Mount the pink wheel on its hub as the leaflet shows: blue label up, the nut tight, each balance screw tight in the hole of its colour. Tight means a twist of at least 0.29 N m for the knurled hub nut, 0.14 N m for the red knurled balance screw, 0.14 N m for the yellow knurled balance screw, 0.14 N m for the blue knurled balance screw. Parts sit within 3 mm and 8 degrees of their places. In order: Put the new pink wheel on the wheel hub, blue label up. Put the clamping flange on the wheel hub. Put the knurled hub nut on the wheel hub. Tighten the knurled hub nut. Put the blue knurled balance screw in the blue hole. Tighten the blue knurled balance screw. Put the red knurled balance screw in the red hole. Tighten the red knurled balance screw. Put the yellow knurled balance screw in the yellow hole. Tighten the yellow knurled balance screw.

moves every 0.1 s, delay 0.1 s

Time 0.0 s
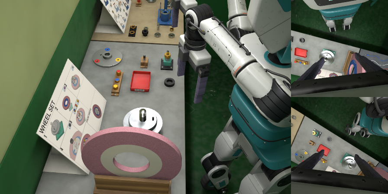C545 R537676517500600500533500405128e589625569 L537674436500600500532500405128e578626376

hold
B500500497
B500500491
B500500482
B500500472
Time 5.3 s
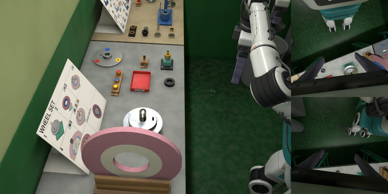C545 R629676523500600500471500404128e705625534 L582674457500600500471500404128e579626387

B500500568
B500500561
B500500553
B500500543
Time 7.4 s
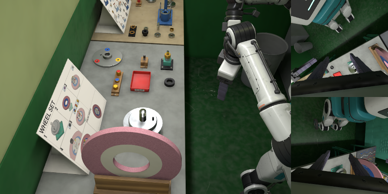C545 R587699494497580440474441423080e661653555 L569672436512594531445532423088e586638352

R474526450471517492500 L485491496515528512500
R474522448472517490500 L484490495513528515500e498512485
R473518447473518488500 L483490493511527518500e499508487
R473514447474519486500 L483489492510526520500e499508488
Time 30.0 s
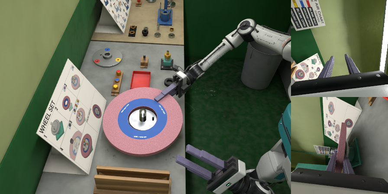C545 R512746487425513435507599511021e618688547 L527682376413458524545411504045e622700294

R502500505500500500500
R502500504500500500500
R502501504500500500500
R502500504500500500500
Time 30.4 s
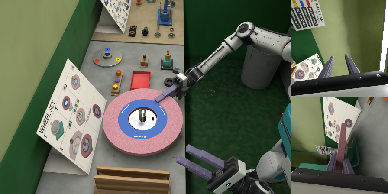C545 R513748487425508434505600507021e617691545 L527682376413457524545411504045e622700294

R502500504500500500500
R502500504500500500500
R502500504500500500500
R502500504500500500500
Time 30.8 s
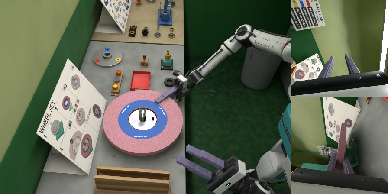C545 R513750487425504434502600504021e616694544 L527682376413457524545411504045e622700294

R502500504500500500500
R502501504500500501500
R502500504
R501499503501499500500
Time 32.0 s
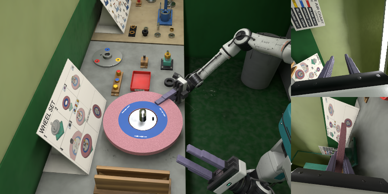C545 R513752487425500434500600500020e615698542 L528682376413457524545411504045e622700294

hold
hold
hold
hold
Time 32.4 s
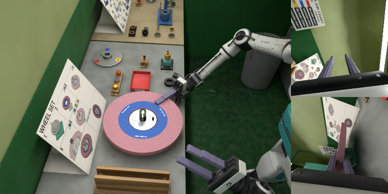C545 R513752487425500434500600500031e614698542 L528682376413457524545411504045e622700294

hold
hold
hold
R505500504
R513499512
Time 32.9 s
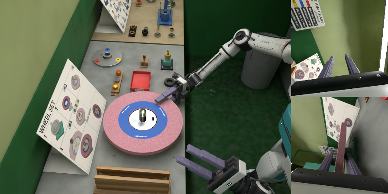C545 R513752487425500434500600500050e614698541 L528682376413457524545411504045e622700294

R522499520e514491512
R528499525e518490514
R532499528e523490515
R536500531e526490515
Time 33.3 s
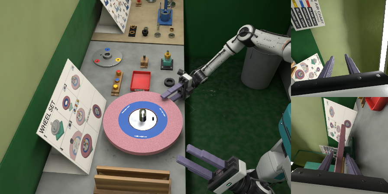C545 R521752495425500434500600500050e620695546 L528682376413457524545411504045e622700294

R536497529502497501500e524488513
R534493521506492502500e519485511
R528489509512486503500
R523488500517481503500
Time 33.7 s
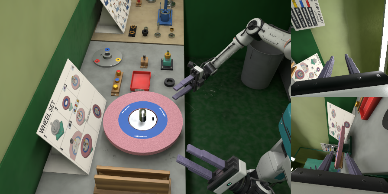C545 R535751506427502432499600503050e631689552 L528682376413457524545411504045e622700294

R518490496519479503500
R515493496521479503500
R512496498522479502538
R510498499523480501500
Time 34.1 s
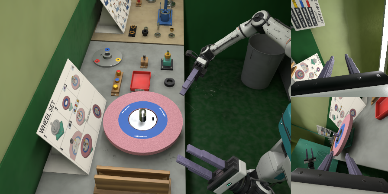C545 R545746506450521416489595531050e634681554 L528682376413457524545411504045e622700294

R507501499524482500500
R505502499525484499500
R503501498526485498500
R503499497527486497500
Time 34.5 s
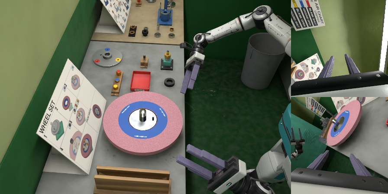C545 R548746506471548417479581554089e633675554 L528682376413457524545411504045e622700294

R504494496527487496500e492487497
R506488494527489496500e492485496
R509482493528490497500
R511474491529490497500
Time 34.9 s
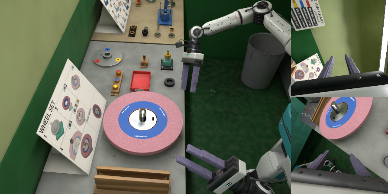C545 R551743503490581442468552579089e629669553 L528682376413457524545411504045e622700294

R514468489528491497500
R516464488527493498500
R516464489524494499500
R515467491519495499500
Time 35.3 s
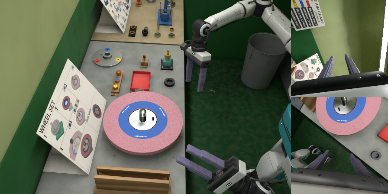C545 R556730499498598480458517589089e623656548 L528682376413457524545411504045e622700294

R511477494513497498500
R505490497
hold
hold
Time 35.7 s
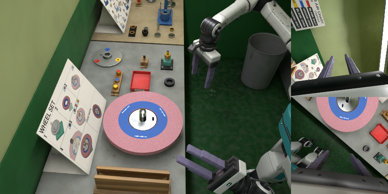C545 R561720496500600501453499588088e619648543 L528682376413457524545411504045e622700294

hold
B500500498
B500500491
B500500482
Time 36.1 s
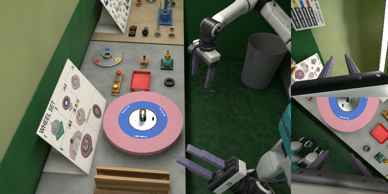C545 R561720496500600500454500589088e619648544 L528682376413457524545411504045e622700294

B500500472
R501500501 L500500501 B500500463
B500500455
L500500501 B500500448
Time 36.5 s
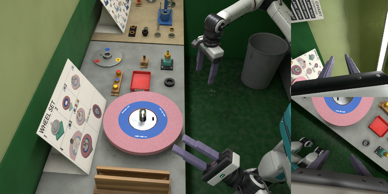C545 R567720504500600500461500592088e629648547 L524682387415457531545411500045e612700298

L500500501 B500500441
L500500501 B500500434
B500500429
R501500501 B500500425
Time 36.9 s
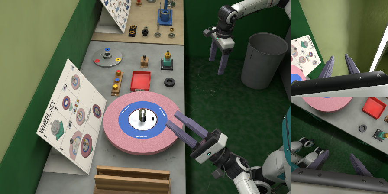C545 R584720521500600500477500597088e652648552 L521682414422457545544411493045e591700311

B500500422
B500500420
L500500501 B500500419
B500500419
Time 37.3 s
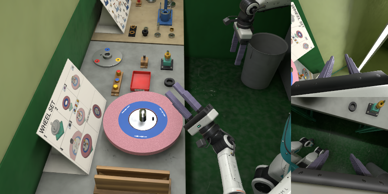C545 R610720538500600500501500600088e684649552 L524682448435457562542411482045e567700332

B500500421
L500500499 B500500424
B500500428
B500500432
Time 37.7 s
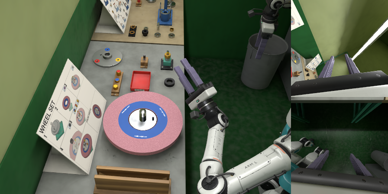C545 R640720548500600500525500597088e715649544 L535682482451457576536411473045e549700359

B500500438
B500500445
R499500500 L500500499 B500500452
B500500460
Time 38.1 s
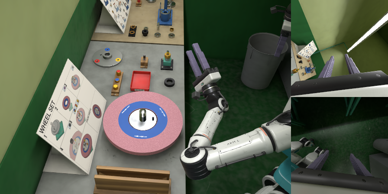C545 R665720551500600500543500590088e738649533 L549682506467457584530411467045e540700382

L499500499 B500500469
R499500500 B500500478
B500500487
R499500500 L499500499 B501500496
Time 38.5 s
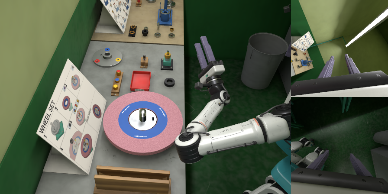C545 R678720551500600500552500586088e749648526 L558682517475457587527411464045e537700395

B507500500
B516500500
R499501501 B525500500
B534500500
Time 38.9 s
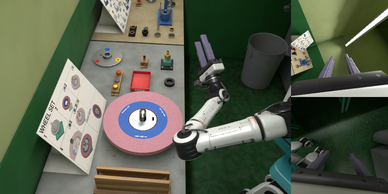C545 R677720553500600500552500585088e748648528 L557681520476457587527411463045e535700398

B542500500
B549500499
B555500499
B560500499
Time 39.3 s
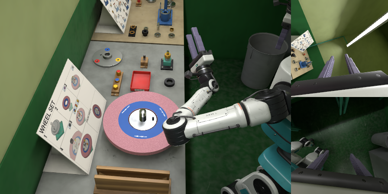C545 R669720568500600500552500585088e739648543 L548682536476457587526411464045e526700413

B564500500
B567500500
B568500499
B568500499
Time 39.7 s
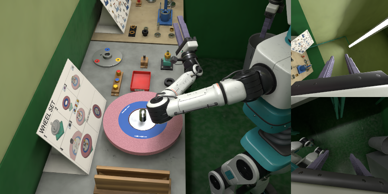C545 R655720592500600500553500585088e725648567 L534682560476457587526411464045e512700437

B568500500
B566500500
B562500499
B558500499
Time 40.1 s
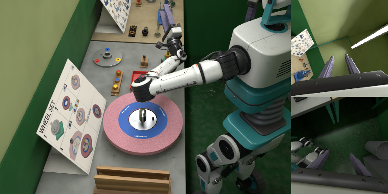C545 R640720618500600500553500585088e710648592 L520682586476457587526411464045e497700463

B552500500
B545500500
B538500500
B530500500
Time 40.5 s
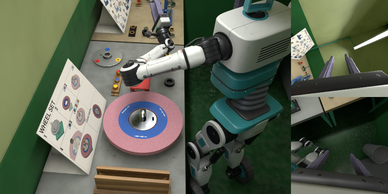C545 R629720638500600500553500585088e699648612 L508682607476457587526411464045e486700484

B521500500
B512500499
B504500501
B500500505
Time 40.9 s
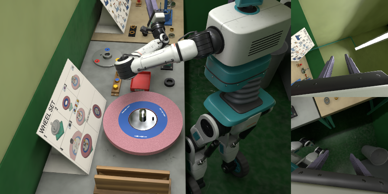C545 R624720647500600500553500585088e694648621 L503682615477457587526411463045e480700493

B499500512
B500500519
B501500526
R499500500 B501500532
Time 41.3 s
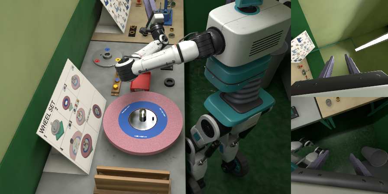C545 R621720647500600500551500586088e691648623 L501682612474457587527411464045e481700488

Re499496499 B500500539
L499500499 B500500545
B500500551
R499500500 B500500556
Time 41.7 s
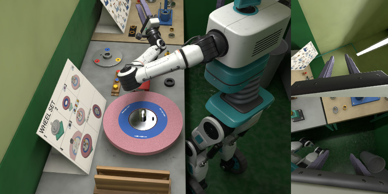C545 R604720647500600500540500592088e677647632 L490682598464457583531411468045e485700473

B500500561
R500500500501499500500 L500500499 B500500566
R500500500 B500500570
B500500574
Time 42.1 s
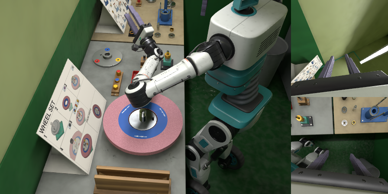C545 R580720643500600500522499598088e655647642 L477682574449457575537411474045e496700450

B500500577
L500500500501499500500 B500500579
B500500581
L500500500500500500500 B500500583
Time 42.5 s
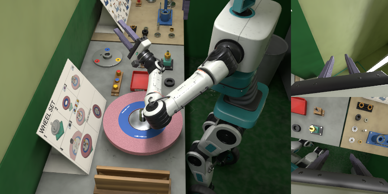C545 R552720633500600501498499600088e625647648 L467682541433457561542411483045e514700425

B500500584
R500500499 B500500584
B500500584
B500500583
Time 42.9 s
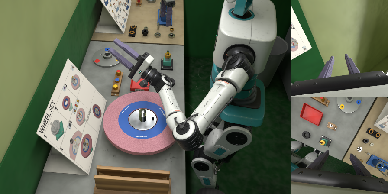C545 R527720616500600501476499597088e591647647 L465682508421457545544411493045e540700403

B500500581
B500500579
B500500576
B500500573
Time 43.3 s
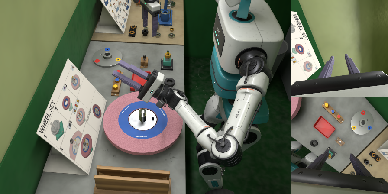C545 R503720589500600501450499587088e559647638 L473682468412457521545411505045e570700389

B500500570
B500500566
B500500561
B500500555
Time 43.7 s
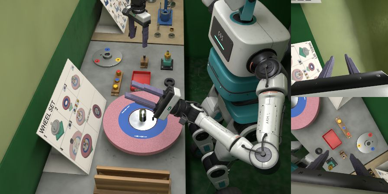C545 R490720564500600501433499574088e534647623 L487682439410457502543411515045e598700383

R500500501 B500500550
B500500544
L499500501 B500500538
B500500532
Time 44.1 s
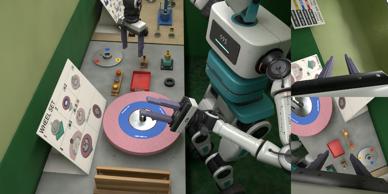C545 R484720544500600501422499563088e519647610 L500682421410457488540411521045e619700383

B500500525
B500500518
R500500501 B500500511
R500500501499501500500 L499500501 B500500505
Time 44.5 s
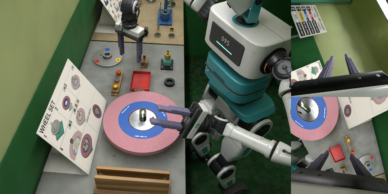C545 R482720534499600501417499556088e512647603 L508682412412457481538411524045e629700384

hold
hold
hold
hold
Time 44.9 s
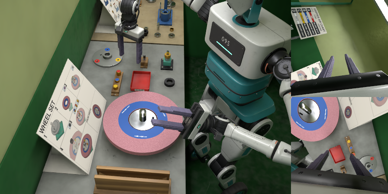C545 R482720533499600500417500556088e511648602 L509682412412457480538411525045e630700384

R493504514500496500500
R484510528500492500500
R479516538500489500500
R477520542500487500500
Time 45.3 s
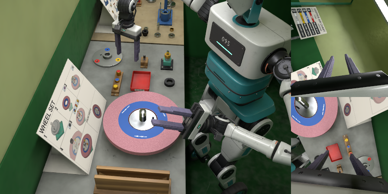C545 R479722539499600500414500551088e513651606 L509682412412457480538411525045e630700384

R475523545500486500500
R474525547501485500500
R474526548501485500500
R474527547501485500500
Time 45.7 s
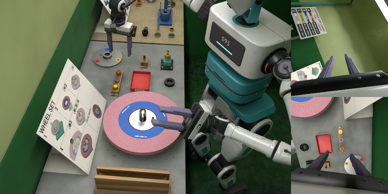C545 R467733561500600500404500529088e517660616 L509682412412457480538411525045e630700384

R474528546501484500500e506517509
R474528546500484501500
R475529546500485501500
R475529545501485501500
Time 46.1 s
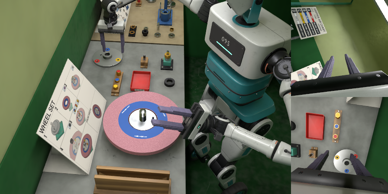C545 R457744579501600499400501509088e519667619 L509682412412457480538411525045e630700384

R476528541501486501500
R479527535500487501500
R485526525500490501500
R490523516501494501500
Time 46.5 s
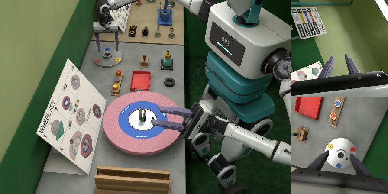C545 R446758599501600499401501487088e517670617 L509682412412457480538411525045e630700384

R494513507501497501500
R498504502
hold
R500500500500500500500
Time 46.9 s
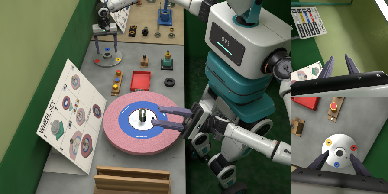C545 R445763602500600500402500483088e515672615 L509682412412457480538411525045e630700384

hold
R500500499
hold
hold
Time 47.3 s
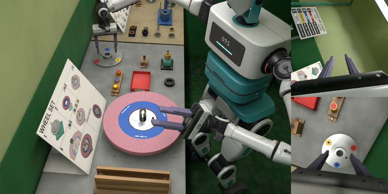C545 R445763601500600500402500483088e515672615 L509682412412457480538411525045e630700384

R500508500
R500516500
R500517500
R500514499
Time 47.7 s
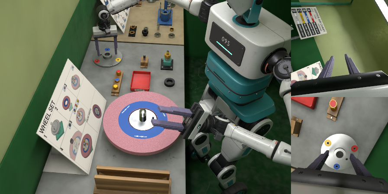C545 R445766601500600500402500483088e514673614 L509682412412457480538411525045e630700384

hold
R500502500
hold
R500500500500500500460
R499501500500500500460
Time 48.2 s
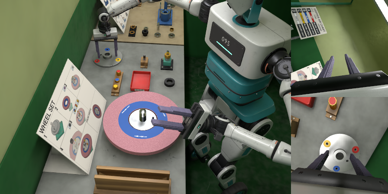C545 R445770601500600500402500483088e513674613 L509682412412457480538411525045e630700384

R500501500500500500460
hold
R500500500500500500460
R500500500500500500460
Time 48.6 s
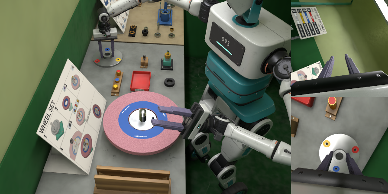C545 R444770601500600500402500483053e513674613 L509682412412457480538411525045e630700384

R500500500500500500490
R500500500500500500490
R500500500500500500490
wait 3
R500491500
R501482499500501500500
R502474494500505500500
R503467484499510501500
